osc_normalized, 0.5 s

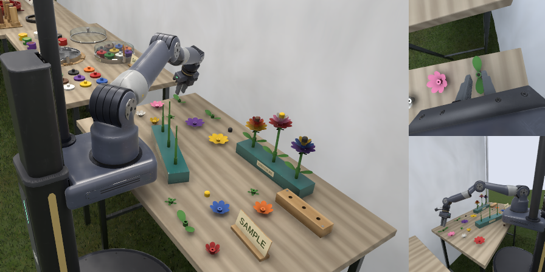R 600 479 60, -4 40 -92, 100 10 0, 24. Base. Camera -359 -1013 876, 52 69 -51, 82 -57 6

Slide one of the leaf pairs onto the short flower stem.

[0.006, 0.003, -0.060, 0.000, 0.000, 0.000, 0.56, 0.000, 0.000, 0.000]
